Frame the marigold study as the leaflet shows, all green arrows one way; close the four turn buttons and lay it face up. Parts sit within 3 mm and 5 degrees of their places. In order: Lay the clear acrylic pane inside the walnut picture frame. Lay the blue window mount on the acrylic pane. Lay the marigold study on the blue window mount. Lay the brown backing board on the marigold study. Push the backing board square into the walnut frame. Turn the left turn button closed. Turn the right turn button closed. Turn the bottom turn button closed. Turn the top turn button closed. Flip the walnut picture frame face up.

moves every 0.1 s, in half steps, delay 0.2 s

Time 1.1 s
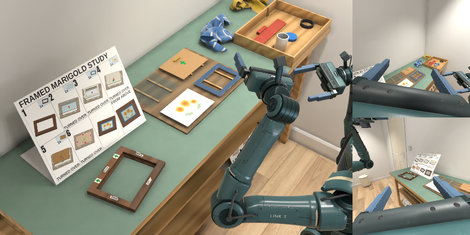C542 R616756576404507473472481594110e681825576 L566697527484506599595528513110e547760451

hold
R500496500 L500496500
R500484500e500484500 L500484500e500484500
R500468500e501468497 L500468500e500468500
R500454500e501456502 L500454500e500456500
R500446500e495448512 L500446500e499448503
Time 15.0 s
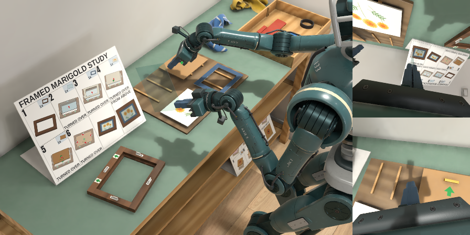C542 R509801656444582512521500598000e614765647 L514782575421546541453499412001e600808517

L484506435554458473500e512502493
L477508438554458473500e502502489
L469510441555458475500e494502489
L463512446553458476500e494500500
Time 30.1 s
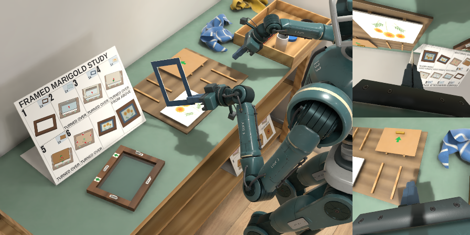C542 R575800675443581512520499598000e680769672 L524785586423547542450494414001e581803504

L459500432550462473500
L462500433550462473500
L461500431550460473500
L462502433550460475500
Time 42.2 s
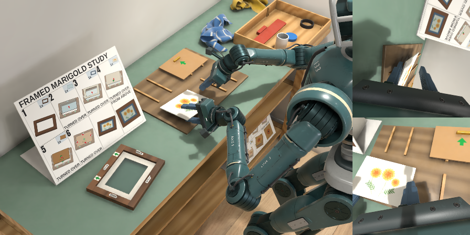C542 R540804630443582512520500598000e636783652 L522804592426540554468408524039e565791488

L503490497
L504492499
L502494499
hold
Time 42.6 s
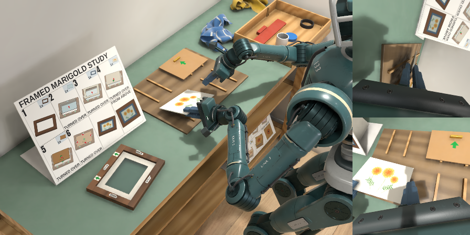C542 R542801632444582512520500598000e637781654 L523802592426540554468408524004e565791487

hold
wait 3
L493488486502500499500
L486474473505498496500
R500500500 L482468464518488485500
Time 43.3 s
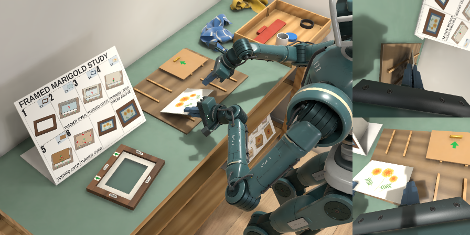C542 R542801632444582512520500598000e637781654 L523802592426540554468408524002e565791487

L480466463534476472500
L478470463545468466500
L479474467549466465500
L480478469549466465500
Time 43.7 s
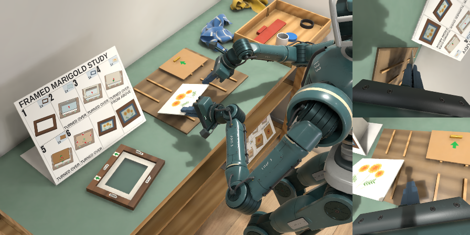C542 R542801632443582512520500598000e637781654 L520795585426541553456410508002e565789482

L479478467550464462500
L477480466551464464500
L475482467551464466500
L473484467551464466500
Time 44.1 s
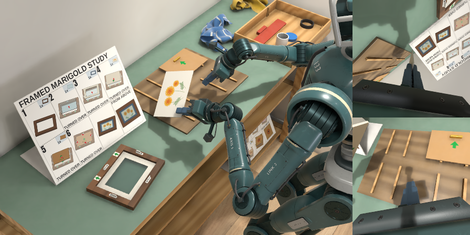C542 R542801632444582512520500598000e637781654 L515790578424543549437430465002e570792481

L470488466551462466500
L472490466549462467500
L472492466550464468500
L474494465550462468500e529520526
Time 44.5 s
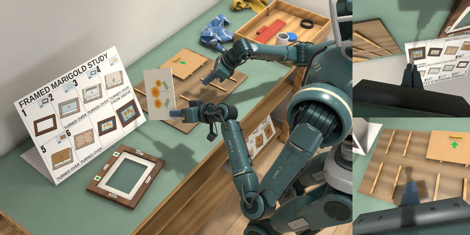C542 R542801632444582512520500598000e637781654 L510787570423545546439468428002e577797483

L475494462551462470500
L477494462551462470500
L481496460551462470500
L483498460551460472500
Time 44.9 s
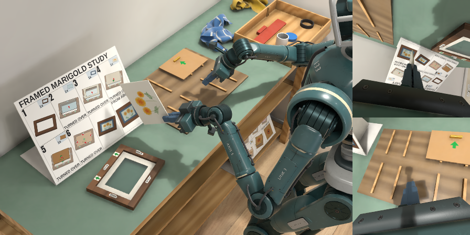C542 R542801632444582512520500598000e637781654 L504785563422547542459513410002e584802489

L485500459550460473500
L486502456550460473500
L484502457552460474500
L483502460553460476500
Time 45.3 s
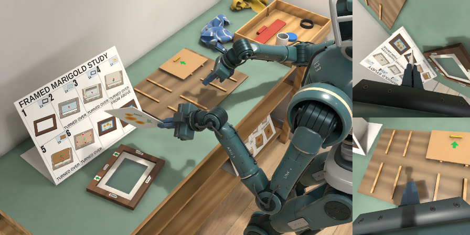C542 R542801632444582512520500598000e638781654 L500785554421549538492553415002e591806498

L481504460551460477500
L478506459549462477500
L479506461544464479500
L478506463529476485500
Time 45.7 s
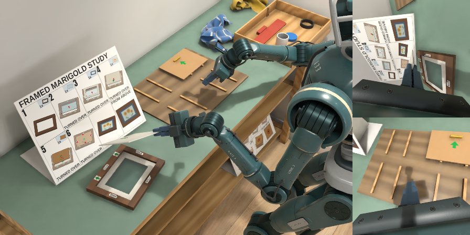C542 R542801632444582512520500598000e638781654 L496786545421550534527579445002e595807510

L480504469514488493500
L485504478
L494502489500498500500
L498500494
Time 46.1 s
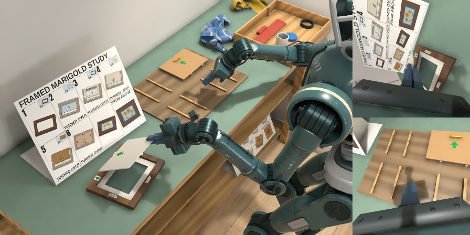C542 R542801632444582512520500598000e638781654 L492787537421552532544585470002e594806516

hold
L500500500501500502500
hold
hold
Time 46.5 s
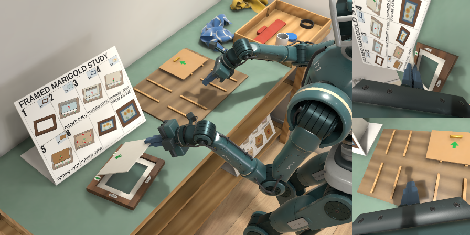C542 R542801632444582512520500598000e638781654 L491788536421552531544585471002e593806516

L500498500500500500500
hold
hold
L493520498
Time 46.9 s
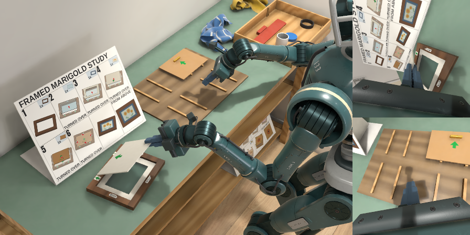C542 R542801632444582512520500598000e638781654 L491788536420552531544585471002e594807516

L489540498
L493546498e517506489
L498540501e518504491
L498532501e515502494
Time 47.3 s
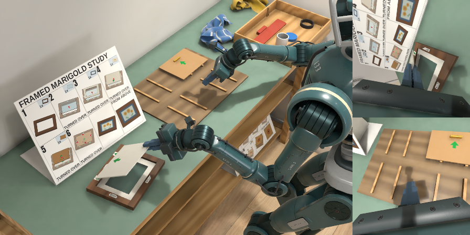C542 R542801632444582512520500598000e638781654 L489793535420552531544585471002e595807515

L499524503e510500498
L500516504e507502502
L501506508e503500503
L504502509
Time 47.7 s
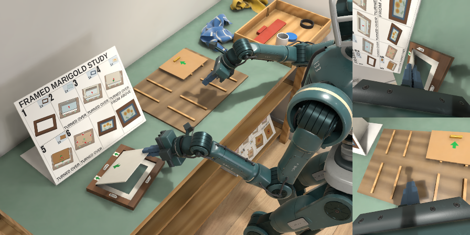C542 R542801632444582512520500598000e637781654 L489799536420552531544585471002e598808514

L504500511
L503500507501500497500
L501500504503500497500
L499502496507500497500
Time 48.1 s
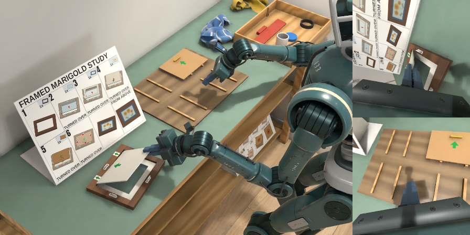C542 R542801632444582512520500598000e637781654 L490800538420552531544585472002e600808515

L495502493511502496500
L492502495509502496500
L489502500
L492502501502500499500
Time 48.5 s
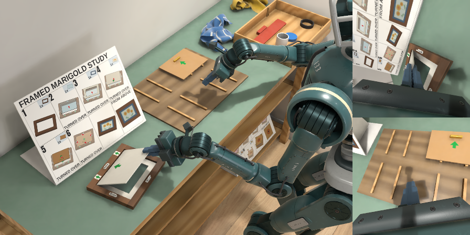C542 R542801632444582512520500598000e637781654 L489800537422552535547585477002e598808514

L494500502500500500532
hold
hold
hold
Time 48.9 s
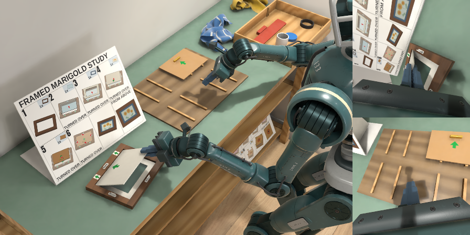C542 R542801632444582512520500598000e637781654 L487800537422552535547585477008e597807515

hold
hold
L500504500499500496500
L500516500494500485500
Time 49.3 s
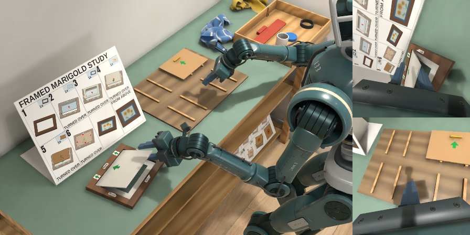C542 R542801632444582512520500598000e637781654 L487800537422552535547585477034e597807515

L502528499488500473500
L504532499485500467500
L504528499484500468500
L507520497484500468500
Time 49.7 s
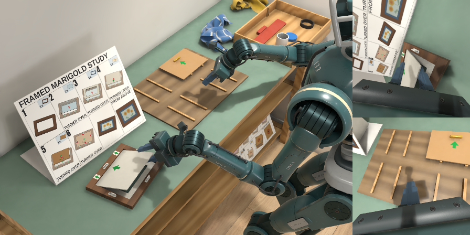C542 R542801632444582512520500598000e637781654 L488805537430564532558577472034e593806515

L509512495487500471500
L512506493493500481500
L516502492
L522500490
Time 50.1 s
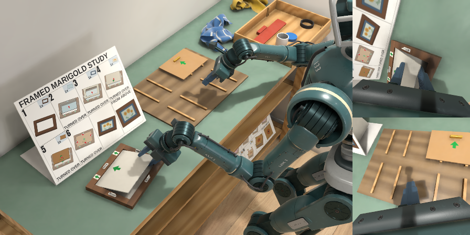C542 R542801632444582512520500598000e637781654 L489808537446581525573559465034e584804516

L526496490501500502500
L534476489504500511500
L543456490510500520500
L547440495511500524500
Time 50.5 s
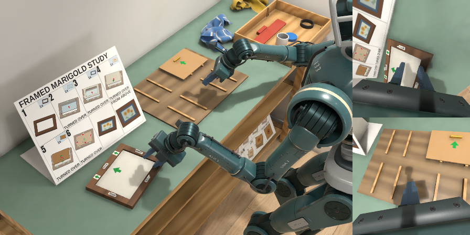C542 R542801632444582512520500598000e637781654 L494808534446581524573559465034e586804516

L545436500512500526500
L536446506510500520500
L524462508507500514500e525504499
L511480507
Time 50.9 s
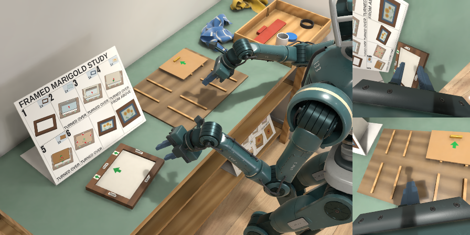C542 R542801632444582512520500598000e637781654 L504795533433568530561574471034e597807515

hold
hold
hold
R500498511 L510494515498502501530e503502490
R498496524 L522486535495506504500e507502491
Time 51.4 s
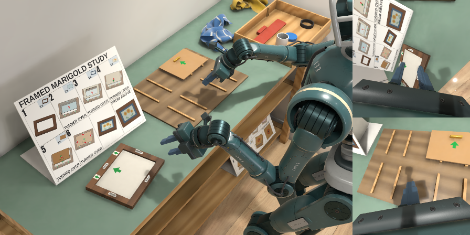C542 R542801632444582512520500598000e637781654 L506792535430564532558577473034e600808515

R498492541 L533482554483520511500
R496492553 L539482569468534518500
R497492561 L541484574459544526500
R497492565 L539488575456548530500
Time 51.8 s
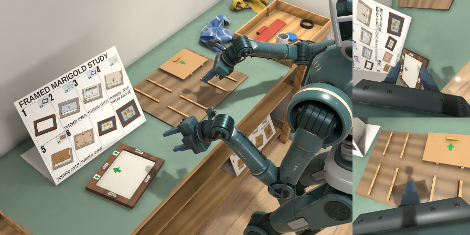C542 R542800638443582512520500598000e639779657 L512789543430563533550577460060e602808512

R496490568 L538492578454548530500
R496492568 L535494577454548530500
R496496570 L535496577452548531500e461494470
R497498567 L535498577452546531500
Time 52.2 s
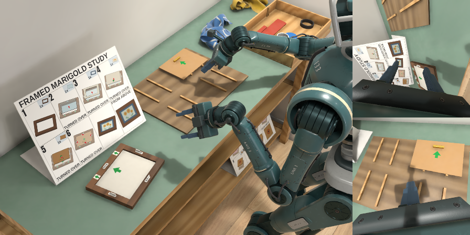C542 R541798650444582512520500598000e641777661 L519786557428560536520567428064e601808507

R497498567 L533500577452546533500
R496498568 L533500577452546533500
R495502566 L533498575454544532500
R496502568500500500500 L533498577453544535500
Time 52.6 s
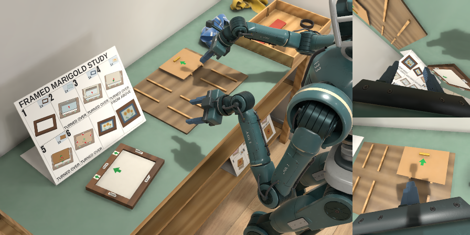C542 R541797665444582512520500598000e644773664 L526786574427556540478536409064e592807503

R497504567 L533500577453544535500
R496506568 L534500579451544535500
R496508568 L530500579452542537500
R497508565 L525502578452540537500e450470542
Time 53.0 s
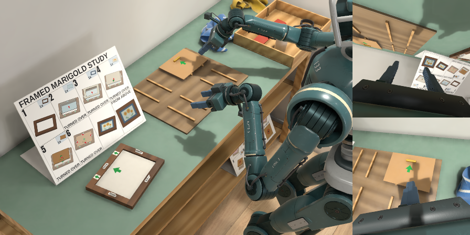C542 R540798679444582511520500598000e644770666 L534786590427552544445493417064e582803507

R497510561 L521506580452540537500e451466546
R496510557 L515508584452540537500e455464551
R497508544 L506510583453540539500
R498504529 L499512584451538540500
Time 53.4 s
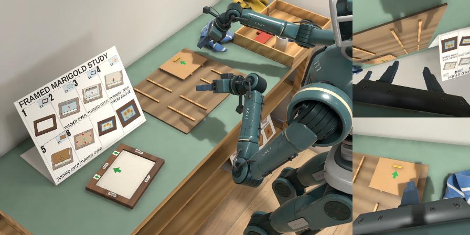C542 R539800693444582511520500598000e642767667 L539786607426548547433450446064e571797517

R499502515 L494516581451538540500
L486518582451538540500
L474522585453534539500
R501500502 L466526592460530536500
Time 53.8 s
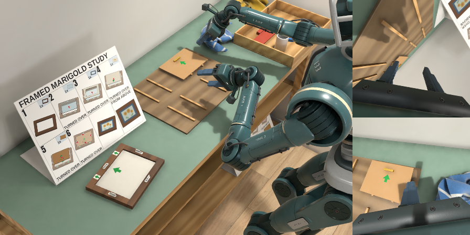C542 R539801700444582511520500598000e639765667 L539789625426544551443418489064e563789528

L458530593474520522500
L456532589
L466524568
L478516543
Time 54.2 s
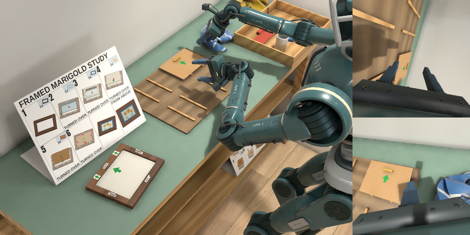C542 R539801701444582511520500598000e639765667 L532794644426541553467409524064e560780541

L489508521
L495504510
hold
hold
